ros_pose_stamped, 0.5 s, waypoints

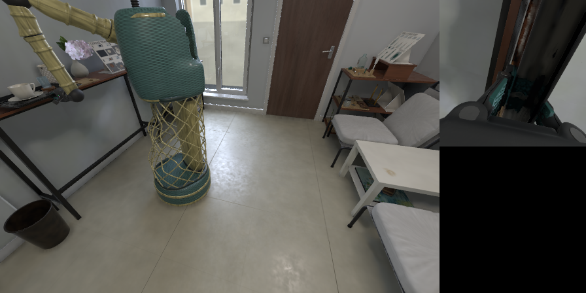R 647 -351 1026, 59 -81 -7, 5 -5 100, 7. Base. Camera 390 1241 1409, -46 -66 -60, -81 58 -3
pose: {position: {x: 0.6465, y: -0.3506, z: 1.0255}, orientation: {x: 0.694, y: 0.229, z: 0.210, w: 0.650}}
gripper: {position: 0.0075}
base: {forward: 0.0000, left: 0.0000, turn_left: 0.000}

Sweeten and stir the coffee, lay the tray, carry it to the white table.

pose: {position: {x: 0.6181, y: -0.3035, z: 1.0548}, orientation: {x: 0.686, y: 0.228, z: 0.214, w: 0.656}}
gripper: {position: 0.0000}
base: {forward: 0.0001, left: 0.0000, turn_left: 0.000}
